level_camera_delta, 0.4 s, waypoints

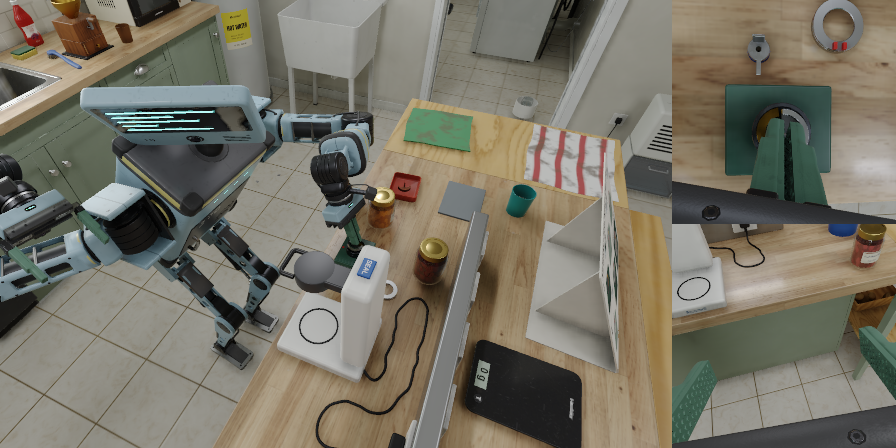R -489 567 454, 69 54 -48, -50 -13 -86, 110. L 50 763 666, 31 92 -24, -57 -2 -82, 3. Base. Camera 847, 0 73 69, 100 0 0

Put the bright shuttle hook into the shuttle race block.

R500500500 L502505498500500499497 B500500500
